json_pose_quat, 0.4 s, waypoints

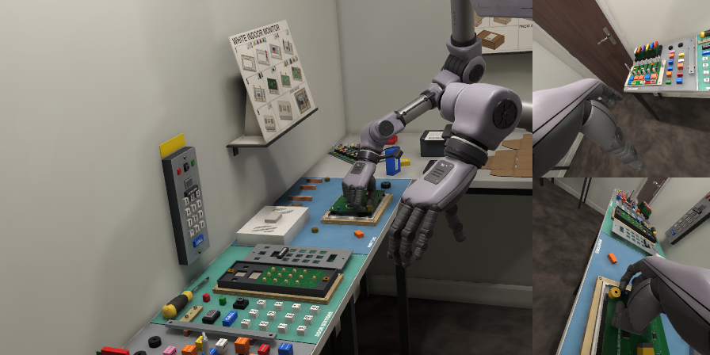R 293 -334 31, 0 1 -100, 89 45 0, 8, tips 16 30 108, 22 63 110, 5 43 75, -11 40 66, -27 38 59. L 592 423 282, 0 0 -100, -100 0 0, 96, tips 15 12 123, 26 -105 124, 5 -106 125, -16 -106 122, -40 -102 103. Base. Camera 1113 1197 706, -31 -90 -30, -93 36 -11
{"right": {"position": [0.293, -0.334, 0.031], "rotation": [0.003, -0.522, -0.853, -0.002], "gripper": 0.008, "thumb": [0.016, 0.030, 0.108], "index": [0.022, 0.063, 0.110], "middle": [0.005, 0.043, 0.075], "ring": [-0.011, 0.040, 0.066], "little": [-0.027, 0.038, 0.059]}, "left": {"position": [0.592, 0.423, 0.282], "rotation": [0.001, 0.707, -0.707, 0.000], "gripper": 0.096, "thumb": [0.015, 0.012, 0.123], "index": [0.026, -0.105, 0.124], "middle": [0.005, -0.106, 0.125], "ring": [-0.016, -0.106, 0.122], "little": [-0.040, -0.102, 0.103]}, "base": [0.000, 0.000, 0.000]}

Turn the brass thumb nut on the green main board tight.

{"right": {"position": [0.288, -0.308, 0.031], "rotation": [0.002, -0.523, -0.853, -0.002], "middle": [0.005, 0.043, 0.074], "little": [-0.027, 0.038, 0.058]}, "left": {"position": [0.593, 0.425, 0.283], "rotation": [0.000, 0.707, -0.707, 0.000]}}
